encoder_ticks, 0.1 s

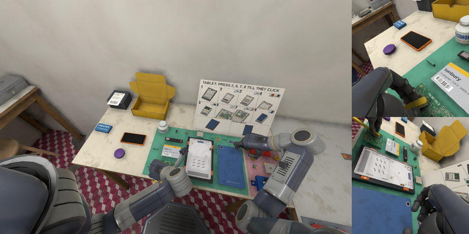R joints 15 19 13 97 36 -113 -78, 419 -248 110, 0 0 -100, 42 91 0, 17, tips 17 24 107, 17 69 108, 6 43 74, -10 40 66, -21 39 60. L joints -42 -8 -10 106 -41 -108 124, 313 116 30, 25 -6 -97, -25 -97 0, 8, tips 15 -34 124, 24 -56 126, 6 -57 125, -10 -43 56, -22 -42 51. Torso joints 644. Base. Camera 107 14 696, 62 11 -78, 18 -98 0
2224,2260,2195,3154,2458,765,1165,17,17,24,107,17,69,108,6,43,74,-10,40,66,-21,39,60,1571,1955,1930,3251,1584,819,3454,8,15,-34,124,24,-56,126,6,-57,125,-10,-43,56,-22,-42,51,644,0,0,2048

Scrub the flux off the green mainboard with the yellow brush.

2224,2260,2195,3155,2458,764,1166,17,17,24,106,17,69,108,6,44,74,-10,40,66,-21,39,59,1555,1966,1902,3239,1589,791,3489,0,18,-55,117,22,-45,122,6,-49,122,-10,-43,56,-21,-41,52,644,0,0,2048
